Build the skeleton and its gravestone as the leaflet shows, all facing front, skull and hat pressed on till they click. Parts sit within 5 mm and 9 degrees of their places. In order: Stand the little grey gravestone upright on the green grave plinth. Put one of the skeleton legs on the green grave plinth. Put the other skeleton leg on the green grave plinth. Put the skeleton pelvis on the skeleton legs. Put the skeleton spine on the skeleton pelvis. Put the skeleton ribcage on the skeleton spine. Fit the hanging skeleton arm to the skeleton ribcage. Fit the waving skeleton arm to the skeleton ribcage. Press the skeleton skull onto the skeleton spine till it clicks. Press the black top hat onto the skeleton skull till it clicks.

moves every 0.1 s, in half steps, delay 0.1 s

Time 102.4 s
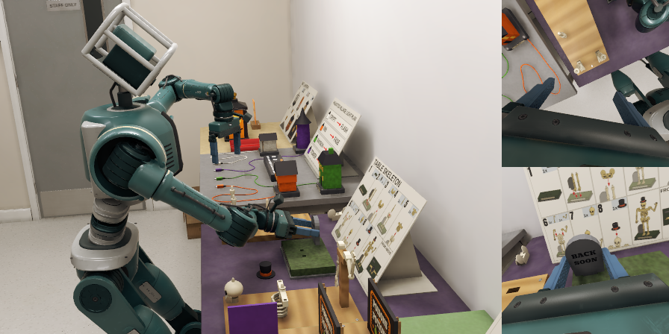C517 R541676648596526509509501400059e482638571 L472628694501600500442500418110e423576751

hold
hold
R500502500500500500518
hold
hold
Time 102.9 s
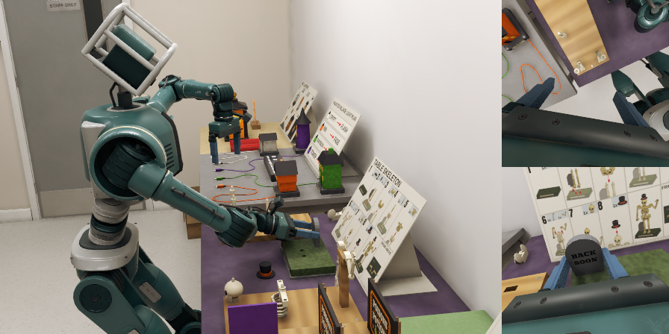C517 R542677648596526509509500400063e482639572 L472628694501600500442500418110e423576751

hold
hold
hold
R470490495500498500500 L503492494500486500460
R447482491502494498500 L503484488500472500460
R458486492e488518473 L503488488500478500460
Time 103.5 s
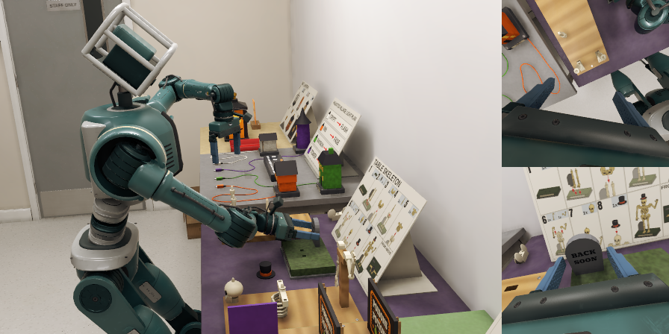C517 R539676648596526510510501400077e482639571 L473627693501600500445500416105e424576751

R486494497e473534486 L500496496500492500460
Re460544493 L500500500500498500460
Re456546494 L500500500500500500460
Re454544496
R493494491500492496460e464532475 L500500496500492500500
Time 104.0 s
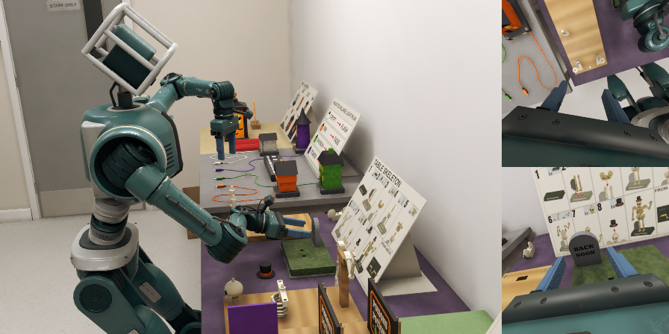C517 R534674647596526512512501401077e474647566 L473626692501600500454500411060e425574750

R480480478505480490460 L503500488500476500500
R477470466507470487462 L506502480500466500500
R481470462507464487500 L506506480500464500500
R489472463505462488500 L503508484500462500500e515482491
R491476463503462490500 L503510486500462500500
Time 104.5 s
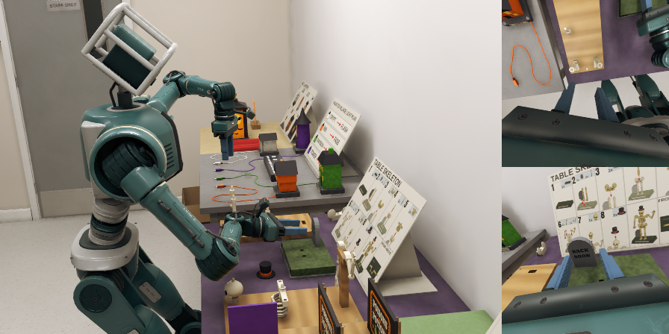C517 R530669641593517531531503405047e471649549 L474626689501600500473500404038e428572749

R491478463501460492500 L503510486500462500500
R491482465499460492500 L503512488500462500500
R493484467497460494500 L503512490500464500500
R491488467494462496500 L503512490500464500500
R489488467490462497500 L503512490500462500500
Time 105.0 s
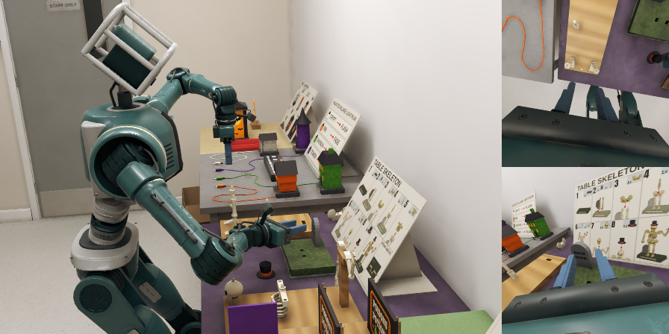C517 R528664631578511562563500422036e471638525 L475629685501600500508500400038e432569747

R487492467488462497500 L501514490500462500500e508490495
R485492465486462499500 L501514492500464500500
R485494465484464501500 L503512492500464500500
R485496467482464502500 L503512492500462500500
R485500465478466502500 L503514494500462500500
